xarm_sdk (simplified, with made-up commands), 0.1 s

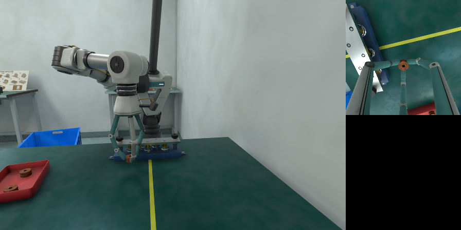R 724 -265 52, 0 0 -100, 54 -84 0, 24, tips 0 -18 199, 16 9 199, -16 9 200. Base. Camera 1295 -349 329, -90 37 -24, 38 93 0
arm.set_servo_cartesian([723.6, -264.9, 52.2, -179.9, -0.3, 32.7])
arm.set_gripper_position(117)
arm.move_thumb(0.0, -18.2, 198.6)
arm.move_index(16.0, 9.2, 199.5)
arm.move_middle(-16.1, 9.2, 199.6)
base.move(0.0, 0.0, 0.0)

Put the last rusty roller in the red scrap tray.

arm.set_servo_cartesian([711.1, -341.8, 55.6, -180.0, 0.2, 37.2])
arm.set_gripper_position(46)
arm.move_thumb(0.0, -8.3, 195.7)
arm.move_index(1.2, 0.4, 193.7)
arm.move_middle(-1.1, 1.3, 194.6)
